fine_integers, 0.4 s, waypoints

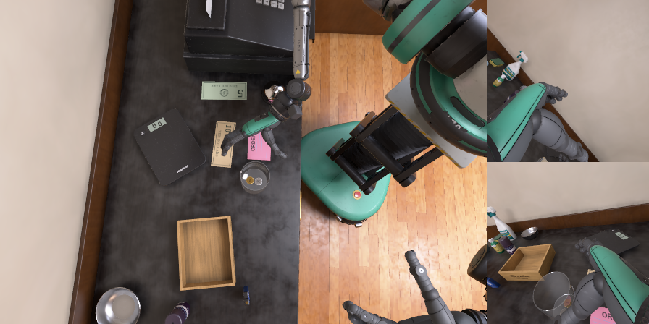R 460 -260 157, 57 55 -62, 71 -71 2, 96, tips 15 -37 106, 21 130 107, 4 130 108, -13 131 104, -31 125 83. L 498 59 517, -5 -100 -5, -100 4 1, 96, tips 15 12 123, 21 -106 124, 4 -106 125, -13 -107 122, -28 -104 102. Camera 586 -147 1005, -11 -14 -98, -74 67 -1
45995,-26019,15677,-23695,-9886,-11652,9600,1497,-3651,10607,2099,12967,10684,379,13045,10839,-1271,13068,10431,-3079,12519,8318,49832,5930,51715,12145,-12587,11469,9600,1505,1196,12310,2111,-10563,12425,398,-10616,12531,-1256,-10692,12153,-2812,-10437,10222

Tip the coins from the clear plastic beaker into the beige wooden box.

44871,-26149,13419,-23886,-9690,-11270,9600,1525,-3600,10668,2099,12983,10719,387,13018,10853,-1261,13052,10482,-3075,12529,8313,49840,5935,51707,12145,-12584,11469,9600,1503,1195,12310,2112,-10563,12425,398,-10616,12531,-1257,-10692,12153,-2813,-10436,10223
